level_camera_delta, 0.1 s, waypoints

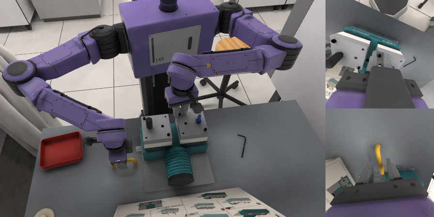R -148 747 312, 0 100 0, -13 0 99, 39. L 54 637 440, 0 100 0, 96 0 29, 19. Base. Camera 807, -1 81 58, 100 1 0

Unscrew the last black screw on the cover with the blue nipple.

R500500499501501499500 L500501500500554500500 B500500500
